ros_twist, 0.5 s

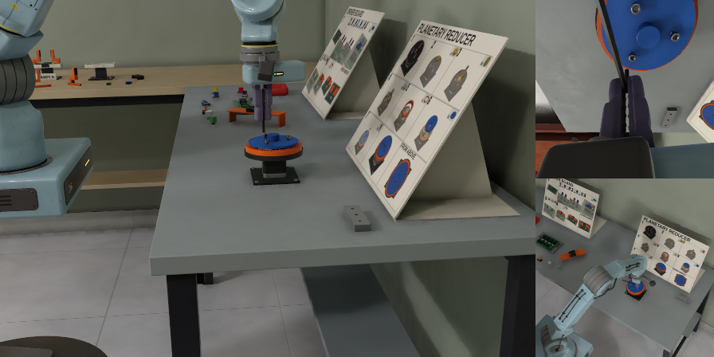R 550 -148 125, 1 -1 -100, 97 24 0, 3. Camera 469 -1267 349, 8 95 -29, 100 -9 -2

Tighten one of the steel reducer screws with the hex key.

twist: {linear: {x: 0.009, y: 0.008, z: -0.001}, angular: {x: -0.01, y: 0.00, z: 0.52}}
gripper: {position: 0.000}
